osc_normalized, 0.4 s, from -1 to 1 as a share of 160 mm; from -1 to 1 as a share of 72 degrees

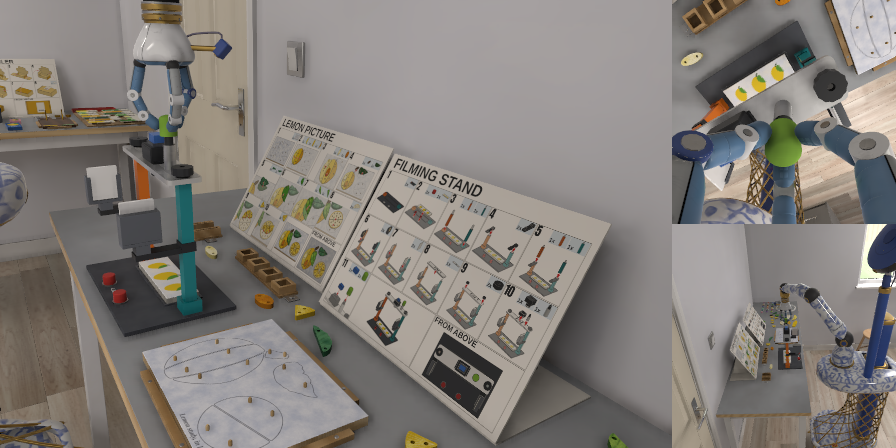R 423 -367 321, -1 -1 -100, -86 -52 1, 22, tips 0 -19 145, 16 9 145, -17 9 145. Base. Camera 167 -1270 476, 51 79 -33, 85 -53 4

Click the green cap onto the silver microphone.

[0.001, -0.001, -0.058, 0.000, 0.000, 0.000, 0.90, 0.000, 0.000, 0.000, 0.000, 0.000, 0.000, 0.000, 0.000, 0.000, 0.000, 0.000, 0.000]
